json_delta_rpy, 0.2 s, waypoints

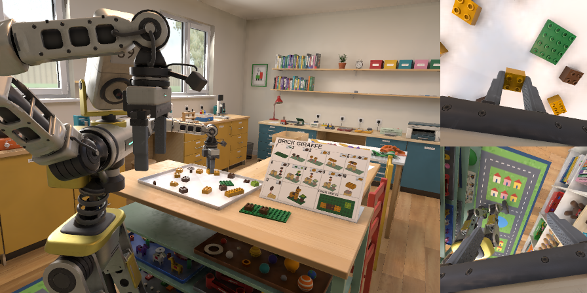R 278 -373 383, 0 0 -100, 0 -100 0, 110. L 313 586 69, 0 0 -100, 48 -88 0, 31. Base. Camera 423 -883 514, -4 98 -21, 100 5 4

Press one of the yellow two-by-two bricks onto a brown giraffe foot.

{"right": {"position": {"x": 0.3, "y": -0.1, "z": -0.1}}, "left": {"position": {"x": 24.8, "y": -42.8, "z": 10.0}, "rotation": {"roll": 0.0, "pitch": 0.0, "yaw": -6.5}, "grip": 0.19}}
